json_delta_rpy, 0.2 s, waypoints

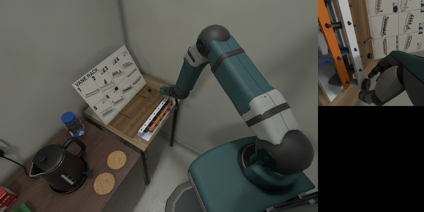R 659 50 79, 43 -44 -79, 69 73 -3, 20, tips 15 22 124, 15 71 125, 6 43 74. Base. Camera -9 342 878, 59 -20 -79, -32 -95 0

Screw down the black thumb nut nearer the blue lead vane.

{"arm": {"position": {"x": -0.1, "y": 0.0, "z": -0.1}, "rotation": {"roll": 0.0, "pitch": 0.0, "yaw": -0.1}, "grip": 0.13, "thumb": {"thumb_x": 0.0, "thumb_y": 6.0, "thumb_z": 0.0}, "index": {"index_x": 0.0, "index_y": -4.0, "index_z": 0.0}, "middle": {"middle_x": 0.0, "middle_y": 0.1, "middle_z": 0.2}}, "base": {"forward": -0.1, "left": 0.0, "turn_left": 0.0}}
